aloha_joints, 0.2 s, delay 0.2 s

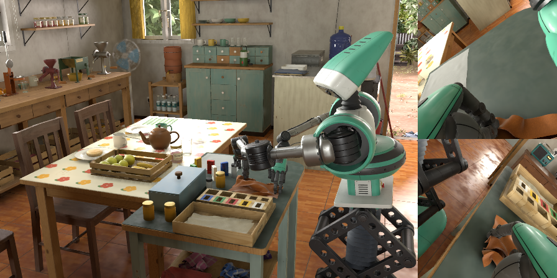R joints 62 79 -80 122 105 -51 -65, 339 -195 813, 1 1 -100, -5 100 1, 96, tips 15 -13 122, 23 105 124, 6 118 123, -10 40 67, -21 39 60. L joints 82 -2 -91 60 89 -46 -18, 508 -201 837, -1 0 -100, -24 97 0, 0, tips 15 -40 124, 24 -47 125, 6 -49 126, -10 -43 56, -22 -42 51. Torso joints 241. Base. Camera -79 1595 1594, 38 -88 -29, -92 -39 -2
[1.439, -0.035, -1.591, 1.050, 1.548, -0.810, -0.316, 0.00, 0.015, -0.040, 0.124, 0.024, -0.047, 0.125, 0.006, -0.049, 0.126, -0.010, -0.043, 0.056, -0.022, -0.042, 0.051, 1.073, 1.375, -1.389, 2.127, 1.835, -0.882, -1.126, 1.00, 0.015, -0.013, 0.122, 0.023, 0.105, 0.124, 0.006, 0.118, 0.123, -0.010, 0.040, 0.067, -0.021, 0.039, 0.060, 0.241, 0.000, 0.000, 0.000]

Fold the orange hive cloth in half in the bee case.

[1.438, -0.038, -1.591, 1.045, 1.549, -0.811, -0.319, 0.00, 0.020, -0.076, 0.105, 0.018, -0.031, 0.117, 0.003, -0.030, 0.114, -0.011, -0.042, 0.056, -0.021, -0.042, 0.051, 1.074, 1.372, -1.392, 2.124, 1.822, -0.888, -1.120, 0.92, 0.015, -0.012, 0.123, 0.023, 0.096, 0.127, 0.007, 0.102, 0.126, -0.011, 0.040, 0.066, -0.021, 0.039, 0.060, 0.241, 0.000, 0.000, 0.000]
